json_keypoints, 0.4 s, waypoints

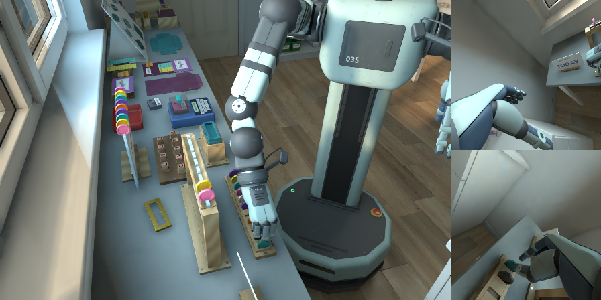R 636 -118 801, 4 3 -100, 81 59 5, 1, tips 13 29 104, 14 50 105, 6 37 62, -8 34 56. L 545 137 1072, 0 0 -100, -100 0 0, 81, tips 13 10 103, 18 -89 104, 3 -89 105, -11 -90 102. Base. Camera 1090 1 1395, -72 -33 -62, -39 92 -3
{"right": {"points": [630.8, -121.5, 921.2, 627.3, -124.1, 800.8, 644.4, -111.7, 801.9], "thumb": [12.8, 29.3, 104.0], "index": [13.6, 49.7, 104.9], "middle": [5.6, 36.5, 62.0], "ring": [-8.2, 33.8, 55.5]}, "left": {"points": [544.7, 137.4, 1192.4, 494.2, 137.4, 1072.5, 594.8, 137.4, 1072.4], "thumb": [12.6, 10.3, 103.3], "index": [17.7, -89.0, 104.3], "middle": [3.4, -89.5, 105.3], "ring": [-10.6, -90.1, 102.1]}, "base": [0.0, 0.0, 0.000]}

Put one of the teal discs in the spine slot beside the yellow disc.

{"right": {"points": [633.1, -122.1, 912.9, 629.3, -124.9, 792.5, 647.0, -112.1, 793.6], "thumb": [12.9, 28.8, 104.1], "index": [13.5, 50.5, 105.0], "middle": [5.7, 36.5, 62.0], "ring": [-8.2, 33.9, 55.7]}, "left": {"points": [544.8, 137.5, 1192.3, 494.4, 137.5, 1072.3, 595.0, 137.4, 1072.3]}}
